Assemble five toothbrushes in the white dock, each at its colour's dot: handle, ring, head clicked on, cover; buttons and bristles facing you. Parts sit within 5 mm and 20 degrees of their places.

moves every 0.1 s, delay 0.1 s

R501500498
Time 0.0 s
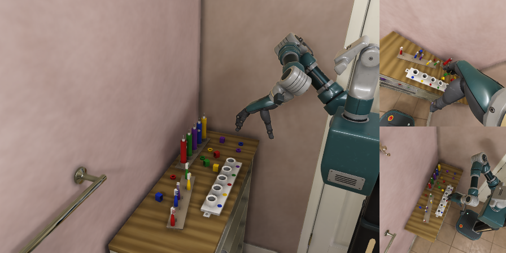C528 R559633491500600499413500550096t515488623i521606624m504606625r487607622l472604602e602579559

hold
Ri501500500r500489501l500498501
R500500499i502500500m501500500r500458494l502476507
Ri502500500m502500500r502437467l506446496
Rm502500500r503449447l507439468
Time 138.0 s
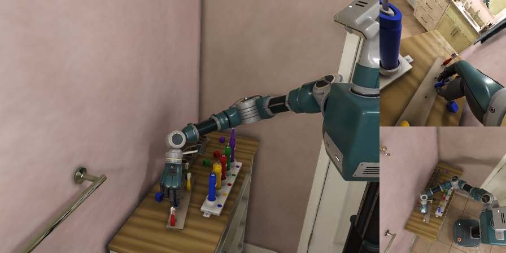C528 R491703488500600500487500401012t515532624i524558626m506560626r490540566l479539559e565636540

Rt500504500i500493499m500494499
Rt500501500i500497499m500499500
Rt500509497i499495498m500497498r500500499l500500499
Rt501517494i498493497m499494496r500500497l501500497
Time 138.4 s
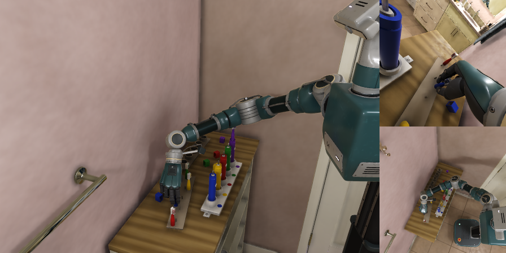C528 R491703488500600500487500401008t515532625i524554626m506556626r490540566l479539559e565636540

Rt502522492i497490496m499491495
Rt503519493r500500497
R501496499t503519493i497489496m500489495r500500497l501500498
R501490499l500500498
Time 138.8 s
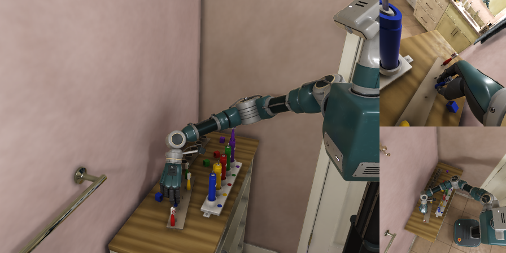C528 R491703488500600500487500401005t515535624i524554626m506556625r490540563l479539556e565636540

R501479499500499500500r500500497l500500498e498489506
R503466499500497500500r500500497l500500498
R508455499500495500500
R516449499500492500500r500501497l500501498
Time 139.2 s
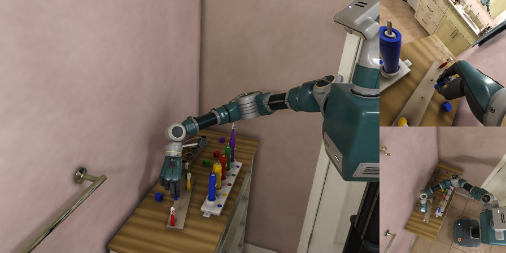C528 R491693488500600500490500400005t515535624i524553626m507556626r490540559l479539554e564632542

R525450499500492500500
R534454500500492500500
R541460500500492499500r500501499l500501499
R545464500500492499500e523481522
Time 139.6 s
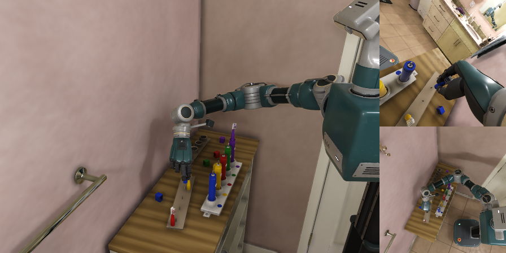C528 R500676488499600500500500400005t515535624i524553626m507556626r490541557l478540552e569625550

R546469499500492499500
R544474499500493499500t503519493r500501499l500501499
R536482499499494499500
R525493499499496499500
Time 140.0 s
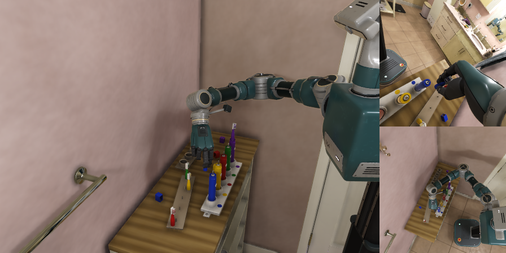C528 R518663489499600501511501401005t515535624i524553626m507556626r490542556l478541551e578618558

R514500499
R505502499500499500500
hold
hold
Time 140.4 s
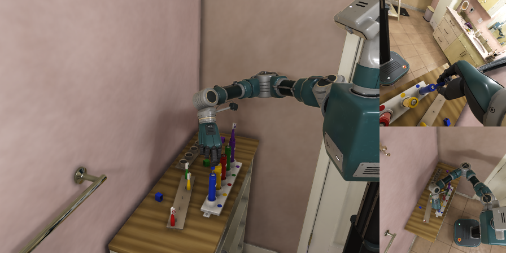C528 R524661489500600500515500401005t515535624i524553626m507556626r490542556l478542551e583616560

hold
R502502499497504499500
R502504499494507499500
R502506499495506499500
R501507499498503500500
